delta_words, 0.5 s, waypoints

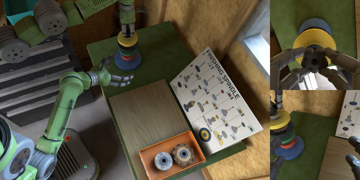R -54 834 510, 66 50 56, 65 0 -76, 116, tips 18 -66 147, 18 66 147, -18 66 147, -18 -66 147. L -23 827 725, 0 100 0, 13 0 -99, 29, tips 19 22 146, 18 -23 146, -18 -14 145, -18 13 145. Base. Camera 1073, 2 90 44, 100 -2 0

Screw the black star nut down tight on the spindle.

R right 0t500500500i500500500m500500500r500500500 L right 0 tipaway 0 open 6t500503500i500497500m500497500r500503500 B500500500
